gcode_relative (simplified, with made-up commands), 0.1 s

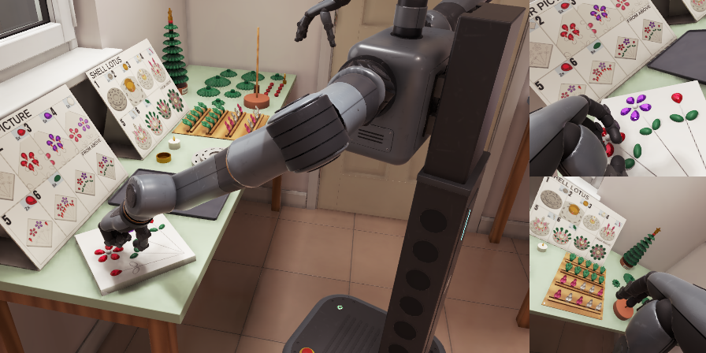R 418 -298 1096, 0 1 -100, 100 0 0, 96, tips 17 -13 122, 29 106 123, 6 107 125, -18 107 121. L 415 505 809, 3 -15 -99, -99 -13 -1, 5, tips 17 -31 108, 25 -62 109, 6 -44 75, -13 -40 66. Camera -252 1021 1455, 46 -73 -50, -83 -55 3

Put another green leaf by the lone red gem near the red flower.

T2 G91 G1 X0.1 Y-0.2 Z1.2 A0.0 B0.0 C0.0 S4.8
